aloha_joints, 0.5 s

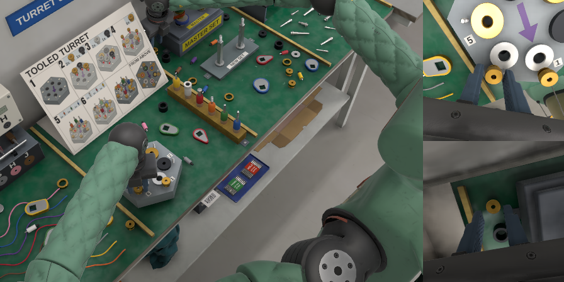R joints 93 21 -97 69 -92 77 -137, 993 -44 52, 17 2 -98, 11 -99 0, 29. L joints 114 71 -115 131 94 -83 25, 570 342 81, 0 0 -100, -55 -84 0, 29. Torso joints 454. Base. Camera -23 643 1198, 42 -40 -82, -67 -74 2
[1.986, 1.237, -2.004, 2.287, 1.635, -1.450, 0.437, 0.26, 1.623, 0.359, -1.695, 1.210, -1.611, 1.351, -2.393, 0.26, 0.454, 0.000, 0.000, 0.000]

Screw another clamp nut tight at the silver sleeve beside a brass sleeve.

[2.010, 1.233, -2.029, 2.288, 1.643, -1.444, 1.545, 0.26, 1.624, 0.360, -1.695, 1.210, -1.613, 1.350, -2.392, 0.26, 0.452, 0.000, 0.000, 0.000]
